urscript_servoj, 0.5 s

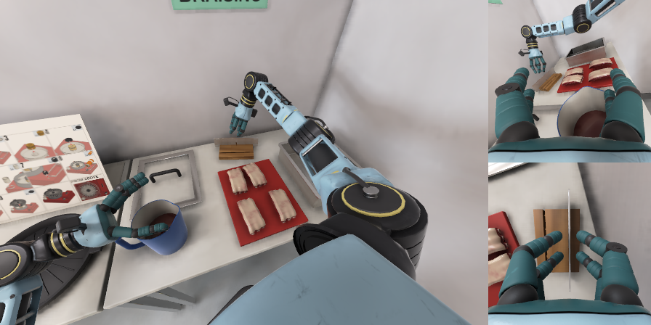R joints 64 46 -34 51 71 -92 33, 607 -428 105, 24 29 -93, 78 -63 0, 19, tips 19 -18 131, 19 18 131, -19 18 131, -19 -18 131. L joints 20 25 -23 108 109 -69 5, 413 -16 185, -11 -99 -5, -91 12 -39, 112, tips 19 66 131, 19 -66 131, -19 -66 131, -19 66 131. Torso joints 683. Base. Camera 114 -54 534, 52 -45 -72, -65 -76 0
servoj([1.1092, 0.8072, -0.5938, 0.8959, 1.2453, -1.6111, 0.5764]) # right
rq_move(211) # right
set_thumb([0.019, -0.018, 0.131]) # right
set_index([0.019, 0.018, 0.131]) # right
set_middle([-0.019, 0.018, 0.131]) # right
set_ring([-0.019, -0.018, 0.131]) # right
servoj([0.3515, 0.4281, -0.4067, 1.8894, 1.8998, -1.2000, 0.0907]) # left
rq_move(0) # left
set_thumb([0.019, 0.066, 0.131]) # left
set_index([0.019, -0.066, 0.131]) # left
set_middle([-0.019, -0.066, 0.131]) # left
set_ring([-0.019, 0.066, 0.131]) # left
set_torso([0.683])
set_base([0.000, 0.000, 0.0000])

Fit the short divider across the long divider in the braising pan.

servoj([1.0680, 0.8048, -0.5898, 0.8941, 1.2459, -1.5723, 0.5649]) # right
rq_move(207) # right
set_index([0.019, 0.019, 0.131]) # right
set_middle([-0.019, 0.019, 0.131]) # right
servoj([0.3503, 0.4267, -0.4071, 1.8881, 1.8973, -1.1999, 0.0817]) # left
set_ring([-0.019, 0.069, 0.129]) # left
set_base([0.000, 0.000, -0.0001])
